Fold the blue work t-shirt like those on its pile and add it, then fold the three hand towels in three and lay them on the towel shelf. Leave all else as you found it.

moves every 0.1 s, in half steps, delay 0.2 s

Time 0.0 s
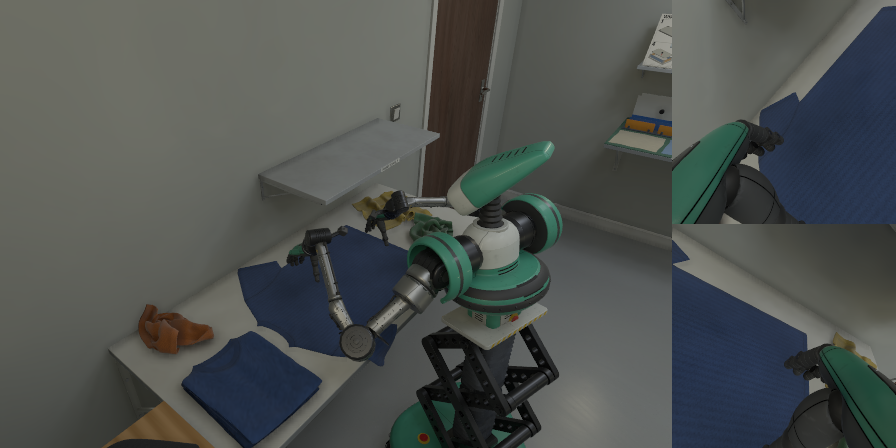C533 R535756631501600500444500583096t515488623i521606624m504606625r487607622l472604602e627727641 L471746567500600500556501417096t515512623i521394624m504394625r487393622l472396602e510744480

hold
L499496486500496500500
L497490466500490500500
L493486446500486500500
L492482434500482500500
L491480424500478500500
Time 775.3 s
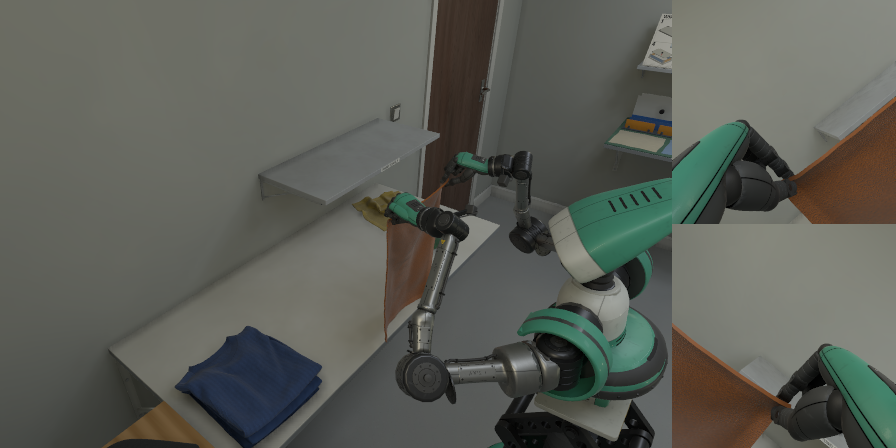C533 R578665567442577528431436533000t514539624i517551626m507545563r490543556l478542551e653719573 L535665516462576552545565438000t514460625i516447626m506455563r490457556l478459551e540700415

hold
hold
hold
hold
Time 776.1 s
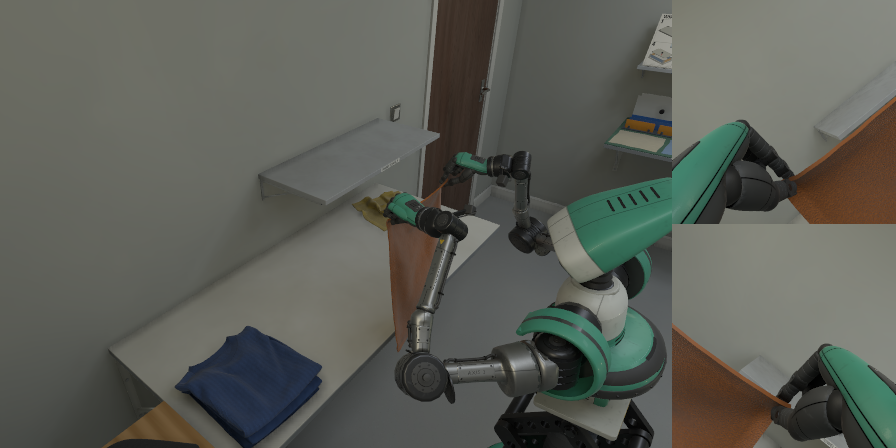C533 R578665568442577528431436533000t514539624i517551626m507545563r490543556l478542551e653719573 L535666517463577552545564438000t514460625i516447626m506455563r490457556l478459551e540700415

R500536500 L500536498
R500540498500500498500 L500540498498500498500
R500546498 L500546500
R500550498498500498500 L500550500
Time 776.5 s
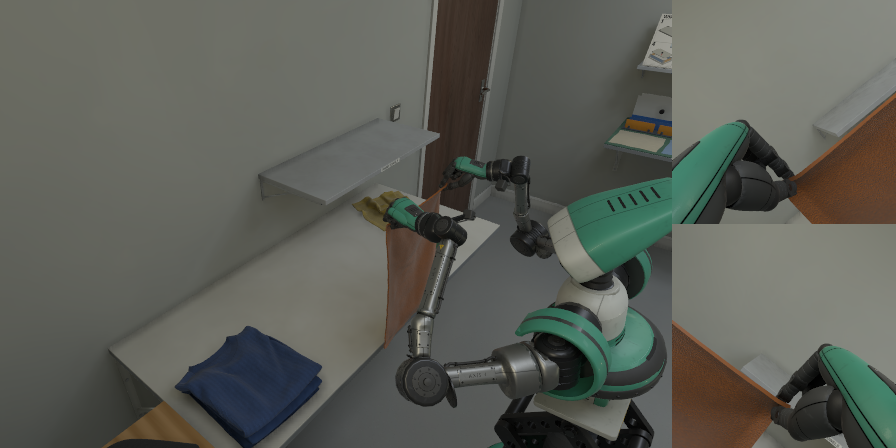C533 R578670568442577528431436533000t514539624i517551626m507545563r490543556l478542551e655723573 L535670516462576552545564438000t514460625i516447626m506455563r490457556l478459551e540702413

R500556500498500498500 L500554500498500500500
R500558500 L500556498
R500560500500500498500 L500560498498500498500
R498560502500500498500 L500562500
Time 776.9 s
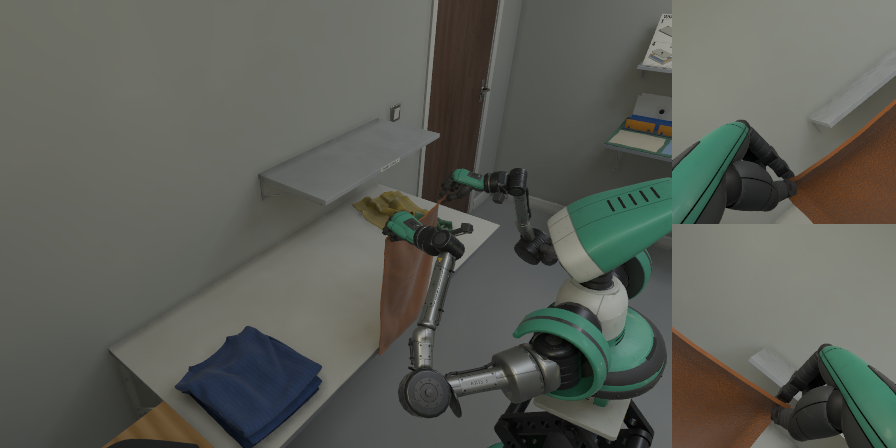C533 R578682568443578527430437534000t514539624i517551626m507545563r490543556l478542551e661733571 L534682516463578551546563437000t514460625i516447626m506455563r490457556l478459551e541708407

R496564502 L498562502498500498500
R494566505498500496500 L494564505496500498500e508514477
R487566511 L487566509
R478564520 L479564516498500498500
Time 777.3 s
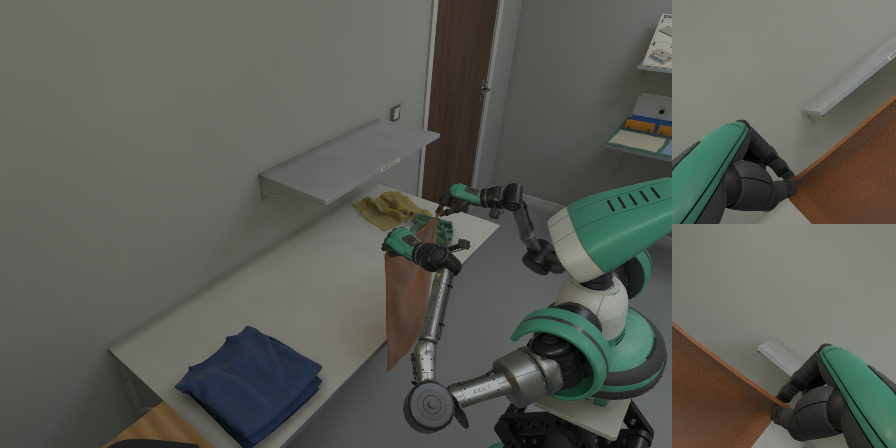C533 R577693568444578527430438534000t514539624i517551626m507545563r490543556l478542551e667740569 L534694516464578550546562437000t514460625i516447626m506455563r490457556l478459551e543711403

R470564525500500498500 L470564525
R466564529500500496500 L465564531498500498500
R463562531 L463562531
R463558533 L463556531
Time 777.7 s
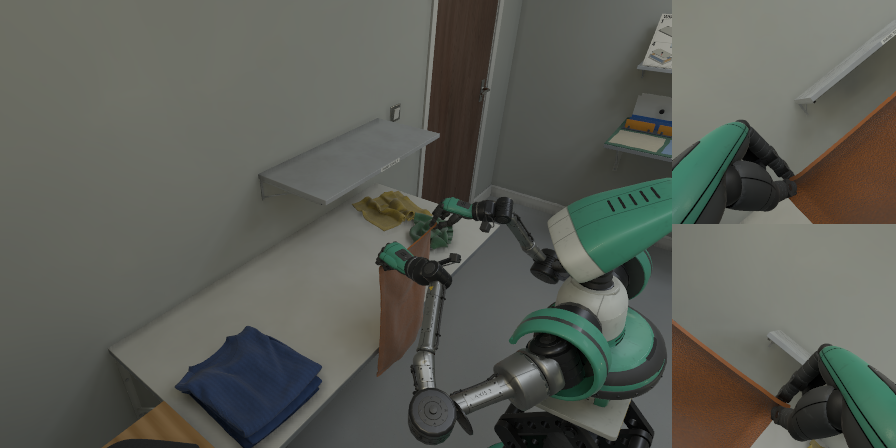C533 R573707571446580526428439535000t514539624i517551626m507545563r490543556l478542551e673746565 L530707520465580549547560436000t514460625i516447626m506455563r490457556l478459551e544715402

R464554529 L462554529
R464552529 L464550529502498502500
R464548529502502504500 L464548529
R464544529 L464546529502498502500e502520522
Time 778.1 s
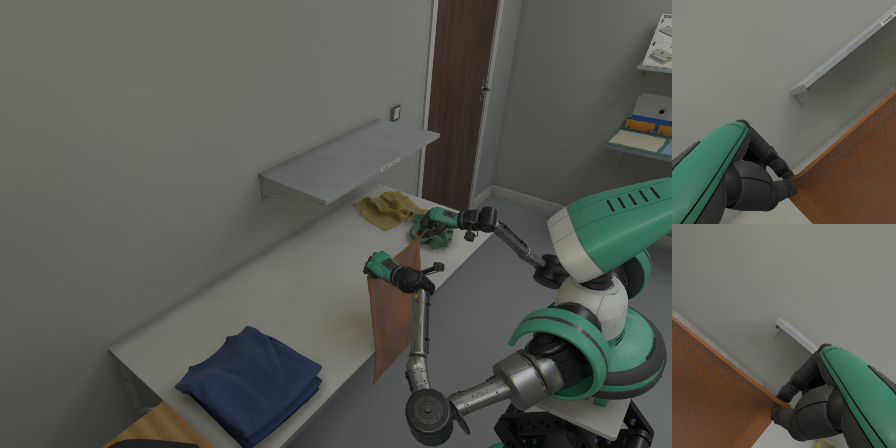C533 R565720578447581526428441535000t514539624i517551626m507545563r490543556l478542551e674750563 L522720527465581548547559435000t514460625i516447626m506455563r490457556l478459551e545721405

R466542529502502504500 L464540529504498504500e502518522
R466538529502502504500 L466538529504498504500e502518524
R466534527502502504500 L466534529504498502500
R468530527502502504500 L468530527502498502500
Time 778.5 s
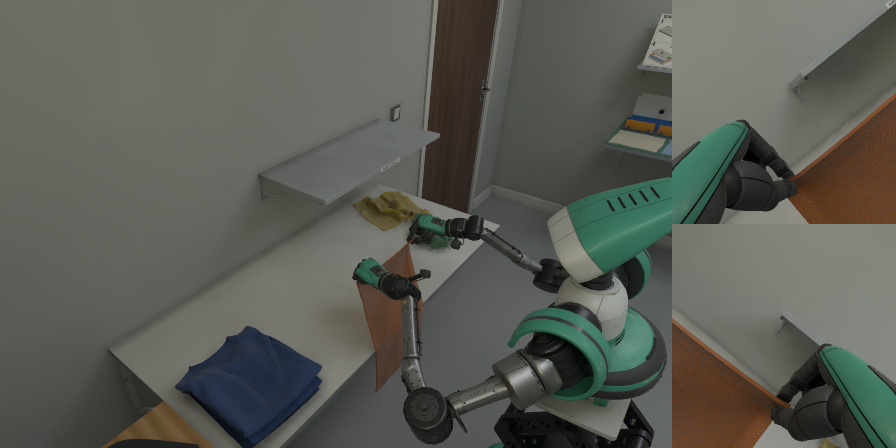C533 R557729584445579528429439535000t514539624i517551626m507545563r490543556l478542551e673752560 L514729533463579549547561437000t514460625i516447626m506455563r490457556l478459551e545725410

R470526525 L470526525502498502500
R472524523500502504500 L472524523502498502500
R476518520 L476518518502498502500
R481514518 L481514516502498502500
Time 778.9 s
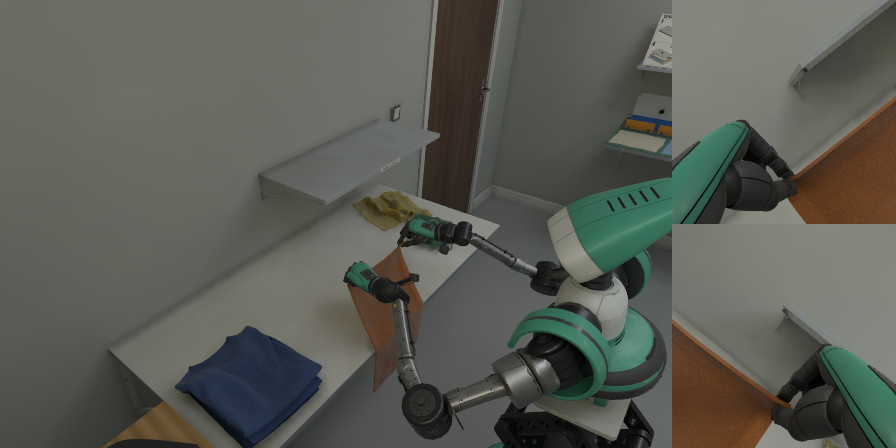C533 R550737591444578529431437536000t514539624i517551626m507545563r490543556l478542551e669753558 L507737539462578550548563439000t514460625i516447626m506455563r490457556l478459551e546730417

R489508509502500502500 L489506509
L496502502
hold
hold
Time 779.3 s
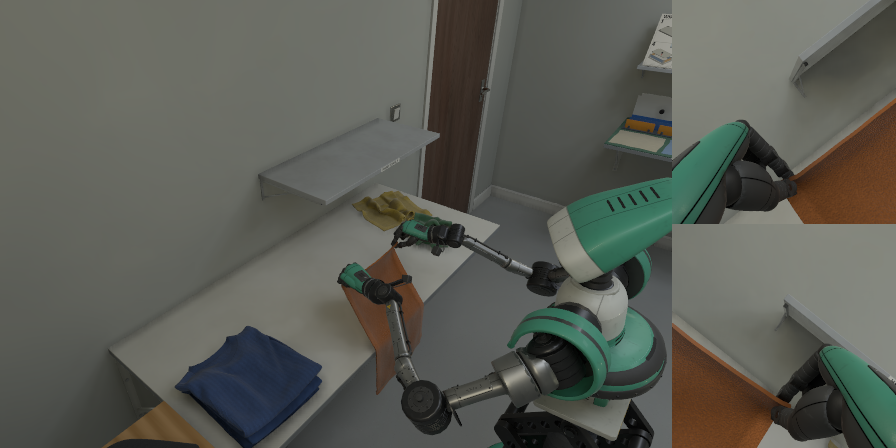C533 R546739594443577530432436536000t514539624i517551626m507545563r490543556l478542551e667753558 L503739542461577550548564440000t514460625i516447626m506455563r490457556l478459551e546731419

R502498500
hold
L498498498
hold
